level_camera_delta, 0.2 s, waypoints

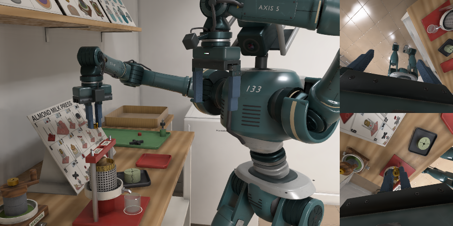R -237 249 980, 1 100 0, 74 0 67, 16. L 100 130 718, 0 100 0, -53 0 85, 110. Base. Camera 491, 0 21 98, 100 0 0

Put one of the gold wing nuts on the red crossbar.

R506500446501505503494 L500499500500500500500 B500500500
